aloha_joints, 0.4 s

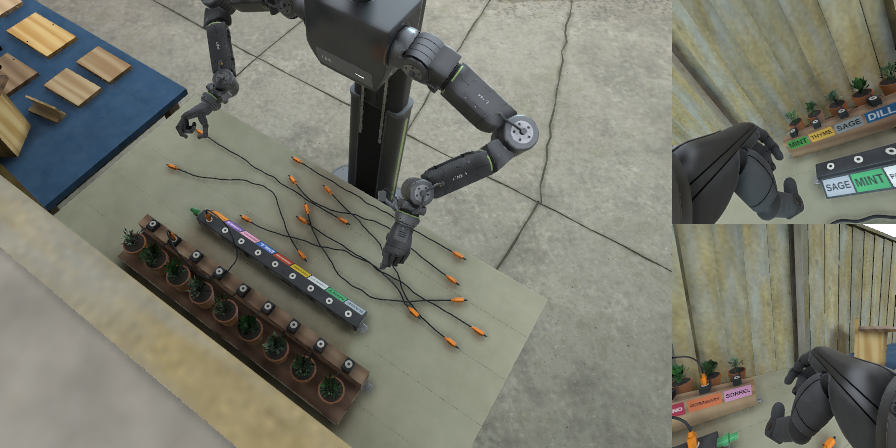R joints 6 74 -42 125 -27 -48 147, 495 -294 189, 67 42 -61, 70 -65 31, 15, tips 14 20 91, 14 59 92, 5 37 63, -8 34 56, -18 33 50. L joints -14 72 -3 120 18 -48 78, 493 392 190, 36 -8 -93, -87 -38 -30, 15, tips 15 -20 90, 14 -59 91, 5 -36 62, -8 -34 56, -18 -33 50. Torso joints 823. Base. Camera 998 612 1314, -40 -30 -87, -59 81 0
[-0.245, 1.257, -0.052, 2.103, 0.315, -0.832, 1.356, 0.18, 0.015, -0.020, 0.090, 0.014, -0.059, 0.091, 0.005, -0.036, 0.062, -0.008, -0.034, 0.056, -0.018, -0.033, 0.050, 0.100, 1.285, -0.726, 2.184, -0.471, -0.841, 2.574, 0.19, 0.014, 0.020, 0.091, 0.014, 0.059, 0.092, 0.005, 0.037, 0.063, -0.008, 0.034, 0.056, -0.018, 0.033, 0.050, 0.823, 0.000, 0.000, 0.000]

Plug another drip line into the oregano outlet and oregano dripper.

[-0.891, 1.134, 0.461, 2.137, 0.249, -0.641, 1.243, 0.19, 0.014, -0.020, 0.090, 0.014, -0.059, 0.091, 0.005, -0.036, 0.062, -0.008, -0.034, 0.055, -0.017, -0.033, 0.050, -0.077, 1.131, -0.827, 2.314, -0.745, -1.060, 2.552, 0.19, 0.014, 0.020, 0.091, 0.014, 0.059, 0.091, 0.005, 0.037, 0.063, -0.009, 0.034, 0.056, -0.018, 0.032, 0.050, 0.823, 0.000, 0.000, 0.000]
